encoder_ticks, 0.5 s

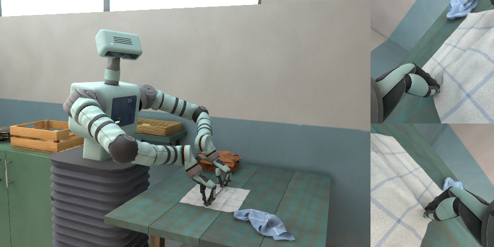R joints 66 37 -77 98 53 -85 109, 519 -66 813, 0 0 -100, 100 2 0, 0, tips 13 31 106, 18 42 106, 3 42 106. L joints 63 51 -78 106 51 -77 105, 513 150 813, 0 0 -100, -100 0 0, 0, tips 13 -34 105, 18 -39 104, 4 -42 106. Torso joints 249. Base. Camera 926 -1256 1324, -39 91 -16, 92 40 3
2802,2471,1171,3162,2653,1085,3284,0,13,31,106,18,42,106,3,42,106,2769,2629,1162,3248,2626,1174,3246,0,13,-34,105,18,-39,104,4,-42,106,249,0,0,2048

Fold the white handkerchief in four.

2815,2477,1162,3173,2664,1081,3295,0,13,44,102,17,35,103,4,38,104,2773,2634,1164,3258,2633,1165,3249,0,13,-44,102,17,-36,103,4,-39,104,249,0,0,2048
